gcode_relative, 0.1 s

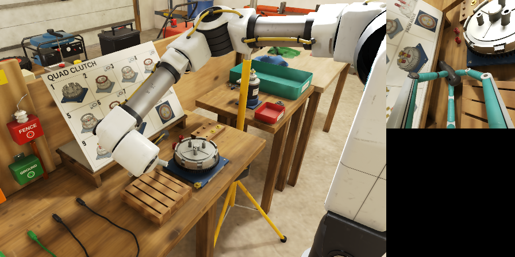R 564 -62 33, 50 -56 -66, -58 35 -73, 22, tips 0 -14 197, 15 10 198, -16 11 199. Base. Camera 59 414 591, 48 -69 -54, -82 -57 0

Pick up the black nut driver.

G91 G1 X1.0 Y3.4 Z0.9 A0.4 B0.5 C-2.6 S29.9
